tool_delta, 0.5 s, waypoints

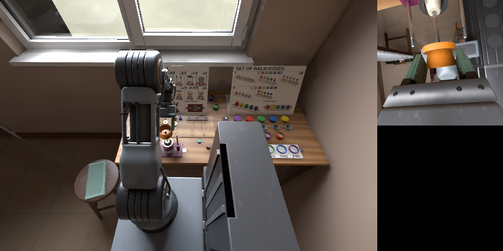R -108 611 426, -1 71 -71, 100 0 -1, 58. Base. Head -89 54. Camera 1547, 0 81 58, 100 0 0

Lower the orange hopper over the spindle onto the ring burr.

R524500524500500500492 B500500500
